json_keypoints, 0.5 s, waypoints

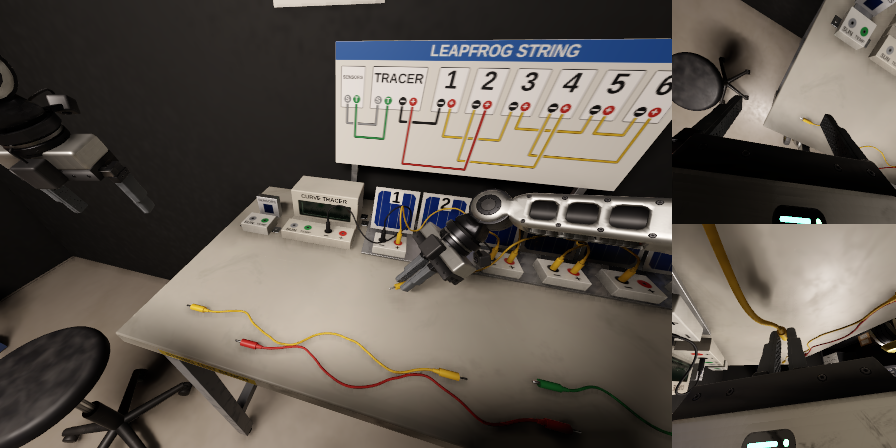R 440 -143 50, -10 61 -79, -97 -25 -7, 11. L 470 390 219, 26 0 -97, 0 -100 0, 110. Base. Head 0 37. Camera 127 0 435, 80 0 -60, 0 -100 0
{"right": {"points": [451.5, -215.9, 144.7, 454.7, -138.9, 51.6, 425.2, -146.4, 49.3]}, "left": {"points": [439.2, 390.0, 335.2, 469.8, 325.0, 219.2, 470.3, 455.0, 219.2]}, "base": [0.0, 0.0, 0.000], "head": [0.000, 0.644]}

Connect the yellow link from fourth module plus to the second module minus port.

{"right": {"points": [451.3, -205.0, 202.5, 468.5, -166.3, 89.8, 452.5, -177.3, 85.3]}, "left": {"points": [439.2, 390.2, 335.1, 469.9, 325.1, 219.1, 470.3, 455.1, 219.1]}}
